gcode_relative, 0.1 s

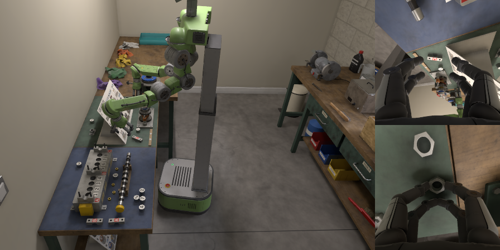R 468 -286 820, 0 0 -100, -5 -100 0, 23, tips 19 -20 146, 18 19 146, -18 5 141, -18 -5 141. L 373 373 972, -9 -41 -91, 98 -21 0, 55, tips 19 36 146, 18 -36 146, -18 -35 146, -18 35 147. Base. Camera -120 1704 2023, 7 -81 -58, -99 -11 5

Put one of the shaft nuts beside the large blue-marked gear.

T1 G91 G1 X-0.1 Y0.3 Z2.7 A0.0 B0.0 C0.0 S7.8
T2 G91 G1 X0.0 Y0.0 Z0.0 A0.0 B0.0 C0.0 S55.5
